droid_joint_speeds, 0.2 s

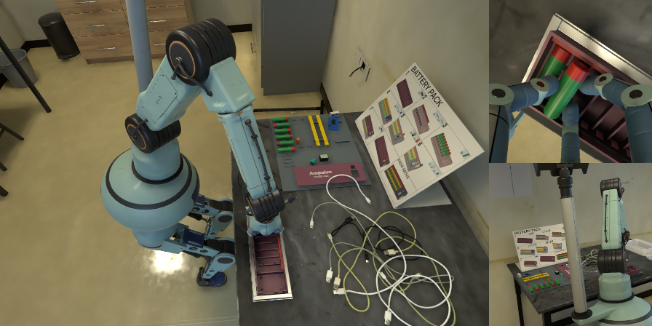R joints 45 23 123 31 40 19, 264 -219 43, 3 26 -97, 1 -97 -26, 23, tips 0 -21 146, 16 9 146, -16 9 145. Torso joints 185. Base. Camera 213 -659 880, 1 64 -77, 100 -6 -5

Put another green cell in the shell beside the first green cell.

[-0.03, 0.01, -0.01, -0.05, -0.01, 0.08, 0.95, 0.000, 0.000, 0.000, 0.000, 0.000, 0.000, -0.008, -0.004, 0.000, 0.000, 0.000, 0.000, 0.00]
